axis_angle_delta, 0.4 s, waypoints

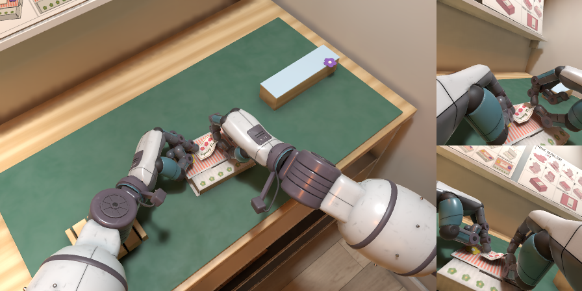R 685 -89 863, 60 11 -79, 80 -9 59, 0, tips 24 47 134, 28 66 136, 9 55 79. L 707 -28 850, -9 -78 -61, -91 32 -28, 0, tips 30 -54 100, 26 -60 154, 9 -54 93. Base. Camera 301 190 1579, 44 -31 -84, -61 -79 -2

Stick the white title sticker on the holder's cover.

right position: -0.3 -0.4 0.3; rotation: -0.21 0.11 -0.97 0.5; gripper: 0.8; thumb: -0.1 -1.3 0.0; index: -0.2 1.1 -0.1; middle: 0.0 0.0 0.7
left position: -0.1 0.0 -0.4; rotation: 0.82 0.51 -0.25 0.4; thumb: 0.0 -0.1 0.0; index: -0.1 -0.2 0.1; middle: 0.0 0.0 0.0
base: 0.0 0.0 0.0
